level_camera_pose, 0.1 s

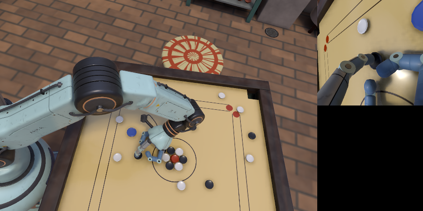R -10 782 235, -67 63 -38, 55 78 31, 10, tips 0 0 147, 17 9 109, -16 10 108. Base. Camera 800, 7 87 49, 100 -8 0
R497696309433563462555578531010t500500500i500500500m500500500 B500500500

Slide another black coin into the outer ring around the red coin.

R508696304436563456552578536012t500503498m500500501
